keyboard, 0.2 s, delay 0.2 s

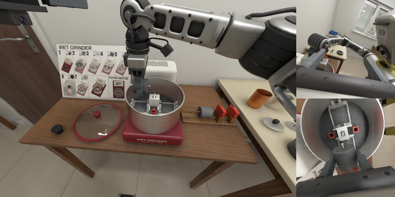R -28 232 332, 0 100 0, -8 0 -100, 55. L -141 -5 231, 99 7 -11, -10 -12 -99, 110. Base. Head 4 42. Camera 447, 0 67 74, 100 0 0

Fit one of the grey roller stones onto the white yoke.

R> f4 x10
